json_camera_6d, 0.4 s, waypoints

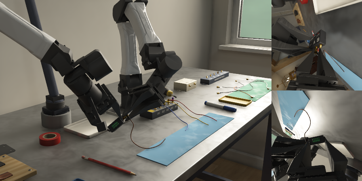R -62 96 952, 41 57 71, -79 62 -4, 45. L -29 78 994, -49 67 -55, 61 72 34, 14. Camera 417, 0 -96 -27
{"right": {"position": [-0.062, 0.096, 0.952], "rotation": [0.462, 0.546, -0.699, -0.785, 0.618, -0.035], "gripper": 0.045}, "left": {"position": [-0.029, 0.078, 0.994], "rotation": [-0.625, 0.174, 0.761, 0.610, 0.717, 0.337], "gripper": 0.014}}

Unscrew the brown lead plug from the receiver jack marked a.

{"right": {"position": [-0.061, 0.096, 0.952], "rotation": [0.461, 0.545, -0.700, -0.785, 0.619, -0.035], "gripper": 0.035}, "left": {"position": [-0.027, 0.076, 0.992], "rotation": [-0.493, 0.335, 0.803, 0.648, 0.757, 0.082], "gripper": 0.014}}
